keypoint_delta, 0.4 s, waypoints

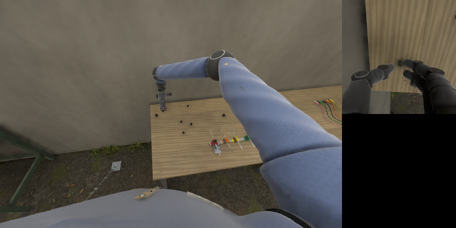R -76 778 734, 0 100 0, 14 0 -99, 23, tips 0 -23 176, 15 22 178, -15 22 178. Base. Camera 834, 0 77 64, 100 0 0

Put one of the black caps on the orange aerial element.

R500512500499500505501501496t500500500i500500500m500500499 B500500500
